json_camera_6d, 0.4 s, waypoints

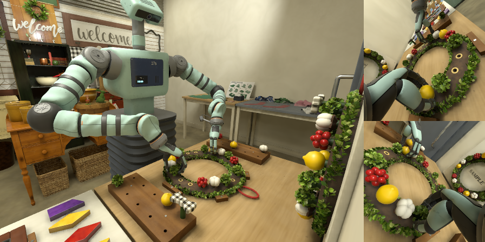R -27 182 648, 0 96 27, 100 2 -8, 29, tips 12 17 104, 17 59 105, 3 58 105. L 146 135 820, 0 96 26, 17 -26 95, 29, tips 13 -18 104, 17 -60 105, 3 -60 105. Base. Camera 396, 0 -96 -27
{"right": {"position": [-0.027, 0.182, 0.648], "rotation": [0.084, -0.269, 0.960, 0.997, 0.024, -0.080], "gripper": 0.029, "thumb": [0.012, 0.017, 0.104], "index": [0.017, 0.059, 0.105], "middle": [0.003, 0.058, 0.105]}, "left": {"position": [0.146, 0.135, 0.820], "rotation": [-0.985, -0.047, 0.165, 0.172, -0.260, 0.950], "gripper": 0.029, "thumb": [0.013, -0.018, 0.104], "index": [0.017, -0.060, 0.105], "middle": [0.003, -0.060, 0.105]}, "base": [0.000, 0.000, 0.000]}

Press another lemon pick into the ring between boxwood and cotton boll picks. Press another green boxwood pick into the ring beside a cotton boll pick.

{"right": {"position": [-0.027, 0.178, 0.647], "rotation": [0.083, -0.270, 0.959, 0.997, 0.027, -0.079], "gripper": 0.034, "thumb": [0.012, 0.015, 0.104], "index": [0.017, 0.062, 0.106], "middle": [0.003, 0.061, 0.105]}, "left": {"position": [0.146, 0.131, 0.819], "rotation": [-0.985, -0.051, 0.166, 0.173, -0.263, 0.949], "gripper": 0.034, "thumb": [0.013, -0.017, 0.104], "index": [0.017, -0.063, 0.105], "middle": [0.003, -0.063, 0.105]}, "base": [0.000, 0.000, 0.000]}
